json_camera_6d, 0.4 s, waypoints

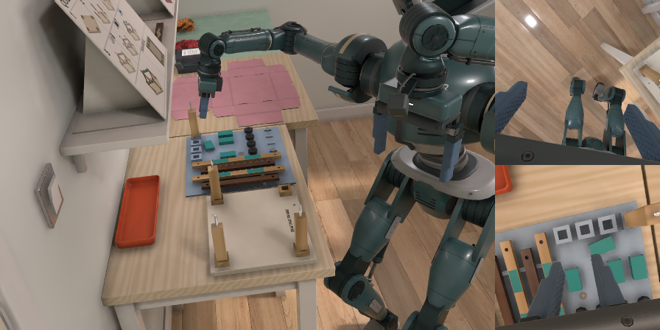R -136 -164 1515, -17 84 52, -10 -54 84, 32. L 260 -10 785, 8 83 55, -65 -37 66, 110. Base. Camera 840, -8 -83 -55
{"right": {"position": [-0.136, -0.164, 1.515], "rotation": [-0.980, -0.089, -0.176, -0.101, -0.539, 0.836], "gripper": 0.032}, "left": {"position": [0.260, -0.010, 0.785], "rotation": [-0.757, 0.407, -0.511, -0.648, -0.373, 0.664], "gripper": 0.110}, "base": [0.000, 0.000, 0.000]}

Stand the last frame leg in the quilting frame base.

{"right": {"position": [-0.162, -0.207, 1.613], "rotation": [-0.980, -0.095, -0.175, -0.096, -0.540, 0.836], "gripper": 0.032}, "left": {"position": [0.260, -0.009, 0.785], "rotation": [-0.757, 0.407, -0.511, -0.648, -0.372, 0.664], "gripper": 0.110}, "base": [0.000, 0.000, 0.000]}
